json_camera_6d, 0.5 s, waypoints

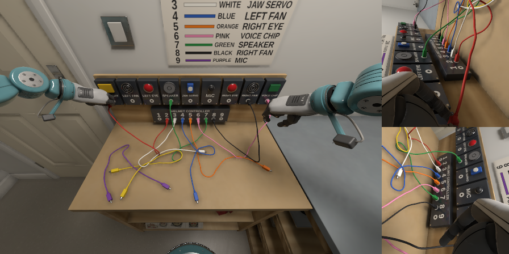R 272 -18 433, 24 38 89, -82 -41 40, 11, tips 16 28 124, 15 66 125, 6 43 74. L -339 -96 554, -8 7 99, -99 9 -9, 0, tips 15 -37 124, 17 -57 126, 5 -36 72. Base. Head 0 46. Camera 495, 0 -70 -72
{"right": {"position": [0.272, -0.018, 0.433], "rotation": [-0.519, 0.828, -0.214, -0.819, -0.410, 0.402], "gripper": 0.011, "thumb": [0.016, 0.028, 0.124], "index": [0.015, 0.066, 0.125], "middle": [0.006, 0.043, 0.074]}, "left": {"position": [-0.339, -0.096, 0.554], "rotation": [0.097, 0.994, -0.058, -0.992, 0.091, -0.089], "gripper": 0.000, "thumb": [0.015, -0.037, 0.124], "index": [0.017, -0.057, 0.126], "middle": [0.005, -0.036, 0.072]}, "base": [0.000, 0.000, 0.000], "head": [0.000, 0.801]}

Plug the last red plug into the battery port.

{"right": {"position": [0.272, -0.018, 0.433], "rotation": [-0.519, 0.828, -0.214, -0.819, -0.410, 0.402], "gripper": 0.011, "thumb": [0.016, 0.028, 0.124], "index": [0.015, 0.065, 0.125], "middle": [0.006, 0.044, 0.074]}, "left": {"position": [-0.340, -0.102, 0.559], "rotation": [0.098, 0.994, -0.053, -0.992, 0.093, -0.088], "gripper": 0.000, "thumb": [0.019, -0.064, 0.112], "index": [0.021, -0.030, 0.112], "middle": [0.005, -0.036, 0.072]}, "base": [0.000, 0.000, 0.000], "head": [0.002, 0.801]}
